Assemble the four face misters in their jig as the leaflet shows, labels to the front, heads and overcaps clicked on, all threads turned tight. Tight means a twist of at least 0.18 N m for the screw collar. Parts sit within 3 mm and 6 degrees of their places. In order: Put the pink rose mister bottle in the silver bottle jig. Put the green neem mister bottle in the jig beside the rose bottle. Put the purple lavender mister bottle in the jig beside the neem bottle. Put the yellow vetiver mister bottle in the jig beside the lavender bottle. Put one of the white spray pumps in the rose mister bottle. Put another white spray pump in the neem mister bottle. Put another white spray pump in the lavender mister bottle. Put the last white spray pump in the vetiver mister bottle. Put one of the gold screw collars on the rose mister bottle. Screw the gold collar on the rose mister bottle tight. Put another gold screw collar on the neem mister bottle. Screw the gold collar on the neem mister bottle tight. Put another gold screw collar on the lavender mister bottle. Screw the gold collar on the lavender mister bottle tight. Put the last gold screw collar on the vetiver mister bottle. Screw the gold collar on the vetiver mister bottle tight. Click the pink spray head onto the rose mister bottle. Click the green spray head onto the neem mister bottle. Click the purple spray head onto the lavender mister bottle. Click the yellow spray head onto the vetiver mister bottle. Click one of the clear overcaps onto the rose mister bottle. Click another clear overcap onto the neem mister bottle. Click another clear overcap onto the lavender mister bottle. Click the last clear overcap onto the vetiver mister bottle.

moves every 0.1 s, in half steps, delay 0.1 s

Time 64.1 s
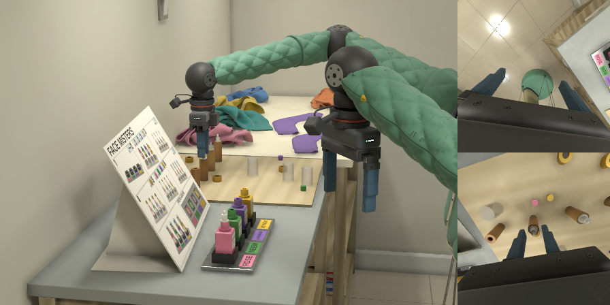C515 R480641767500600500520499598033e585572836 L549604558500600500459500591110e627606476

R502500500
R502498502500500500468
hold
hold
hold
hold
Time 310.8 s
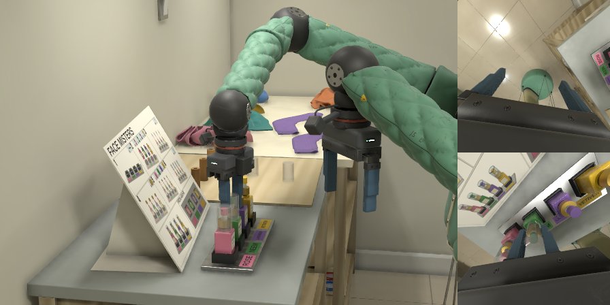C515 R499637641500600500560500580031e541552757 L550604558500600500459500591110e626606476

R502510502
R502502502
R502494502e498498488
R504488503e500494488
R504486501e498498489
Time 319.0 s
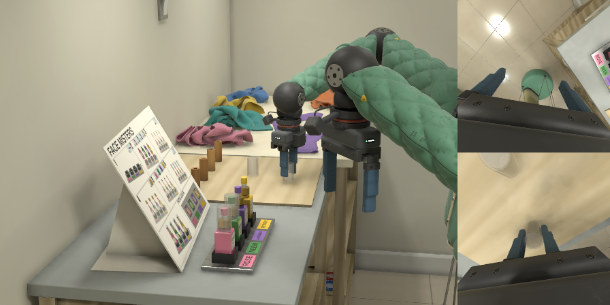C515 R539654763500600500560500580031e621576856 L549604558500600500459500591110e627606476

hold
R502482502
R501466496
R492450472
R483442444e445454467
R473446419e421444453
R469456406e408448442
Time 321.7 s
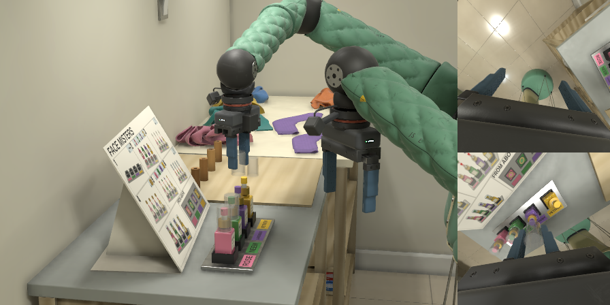C515 R503619659500600501560499580031e551542774 L549604558500600500459500591110e626606476

hold
hold
hold
hold
hold
hold
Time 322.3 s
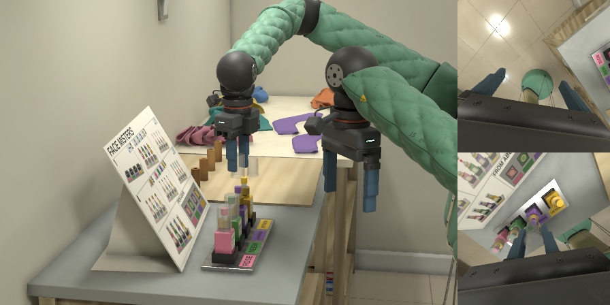C515 R503619658500600500560500580031e551542774 L549604558500600500459500591110e626606476

hold
R502508502
R502522502
R502536502
R502542502
R504540503
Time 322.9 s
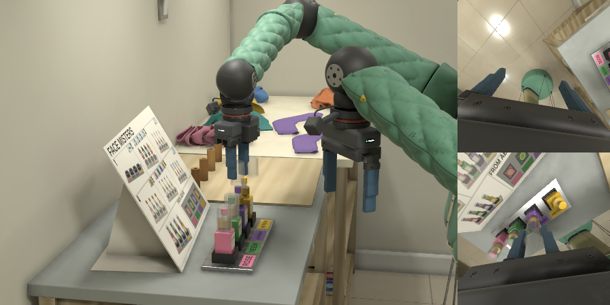C515 R503626659500600500560500580031e549546774 L549604558500600500459500591110e626606476

R504534503e487518490
R504520503
R502510500
R502504500
hold
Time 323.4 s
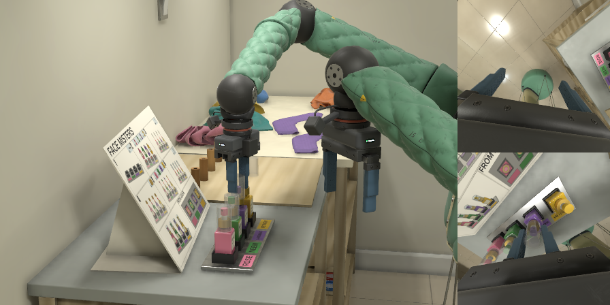C515 R503632659500600500560500580031e548548774 L549604558500600500459500591110e626606476

hold
hold
R502508502
R502520502
R502524502
R502520502
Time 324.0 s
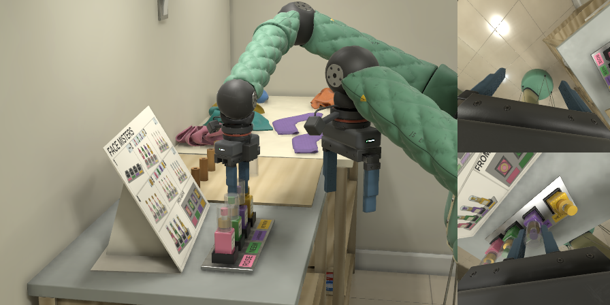C515 R503636659500600500560500580031e547550774 L549604558500600500459500591110e626606476

R504514501
R504510501
R504512501
R502512502
R502512502
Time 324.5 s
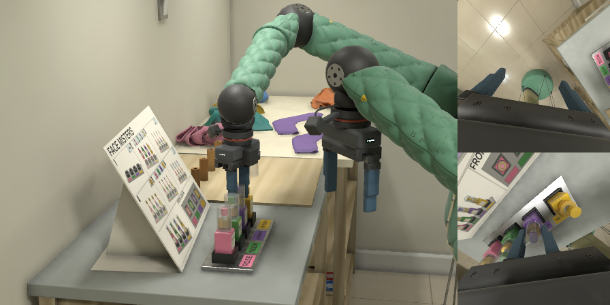C515 R503637659500600500560500580031e546551773 L550604558500600500459500591110e626606476

hold
R502502502
R502494502
R502490502
R504486501
R504486501
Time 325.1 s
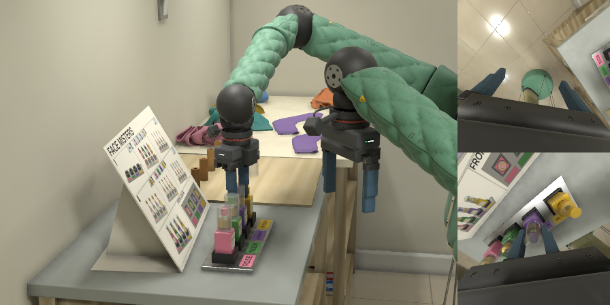C515 R503637659501600500560499580031e547551774 L549605558500600500459500591110e626606476

hold
R502496502
Re495502491
hold
hold
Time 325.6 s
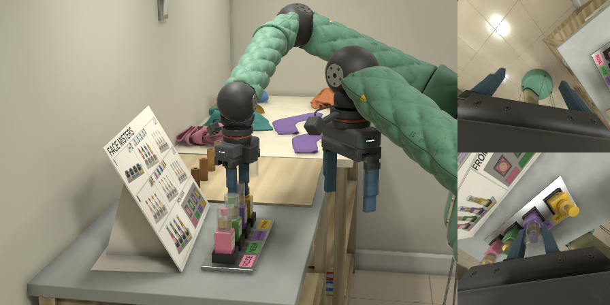C515 R503636659500600500560500580031e547550774 L549604558500600500459500591110e626606476

R502502500
R502506500500500500514
R502506502
hold
hold
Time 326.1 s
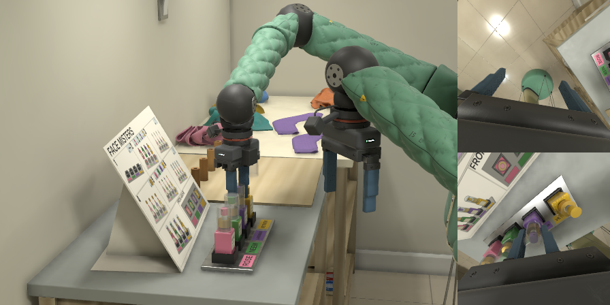C515 R503637659501600500560499580043e547550774 L549604558500600500459500591110e626606476

R504494501
R504478501
R502458500
R502436502e509478495
R503424509e514472500
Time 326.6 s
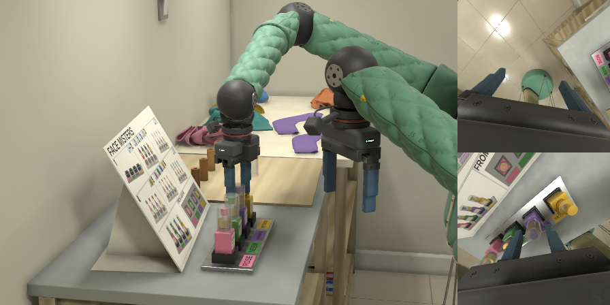C515 R503632659500600500560499580045e548547774 L549604558500600500459500591110e626606476

R506432535e520478524
R509458568500500500505e524492551
R509480595e531504574
R511498607e533512580
R513510609500500500500e533520580
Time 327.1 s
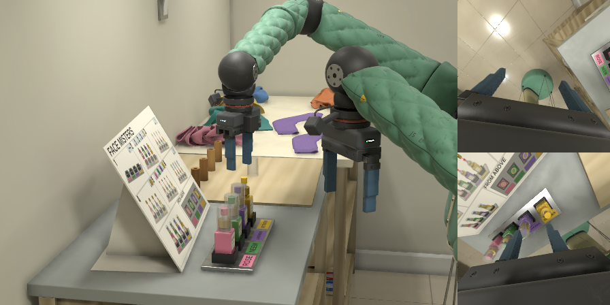C515 R504620673500600500560500580050e557544790 L549604558500600500459500591110e626606476

R513512607e537520581
R511512605e538522577
R511512607e542524576
R511512607e545526574
R511512607e547528573
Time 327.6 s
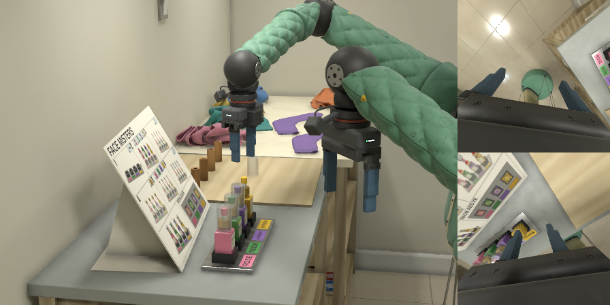C515 R507624701500600500560500580050e570549812 L549604558500600500459500591110e627606476

R513512609e549528571
R513512607e552528567
R513512607e554530566
R511512607e555530562
R511512607e555530558
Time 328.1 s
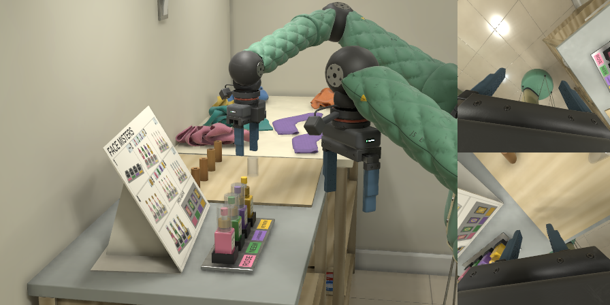C515 R510628729500600500560500580050e587556831 L549604558500600500459500591110e627606476

R511512609e560532556
R511512607e558534552
R511512607e559532548
R513512609e559534546
R513514607e558534542
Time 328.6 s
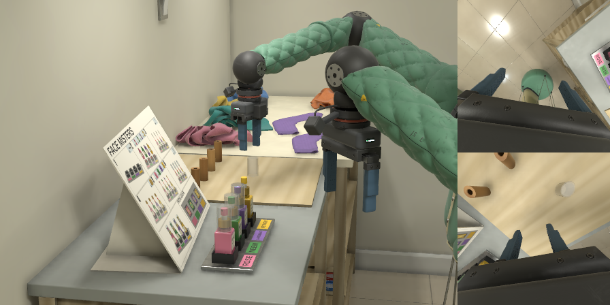C515 R513632757500600500559500580050e605564846 L549604558500600500459500591110e627606476

R511520595e549532534
R508524578e535530524
R505526554e522524516
R505524531
R504516515
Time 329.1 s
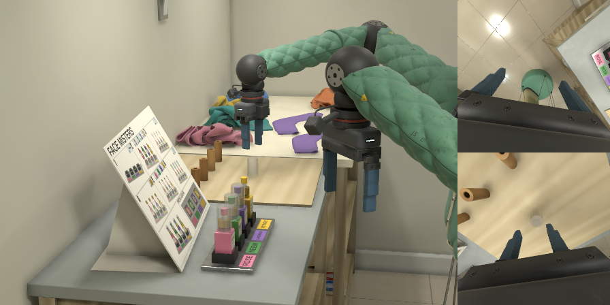C515 R515638776500600500560500580050e615571853 L549604558500600500459500591110e627606476

hold
hold
hold
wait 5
R502512500
R502528498
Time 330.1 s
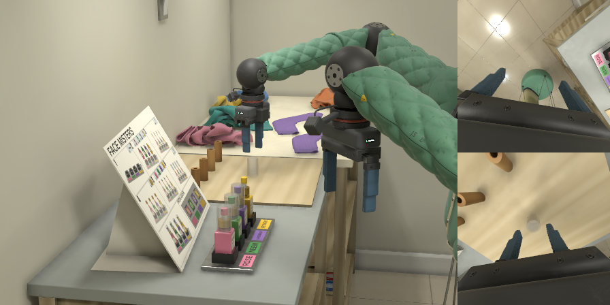C515 R515640777500600500560500580050e615572853 L549604558500600500459500591110e627606476

R502544500
R502550502
R504546503e486512498
R502534500
R502520500
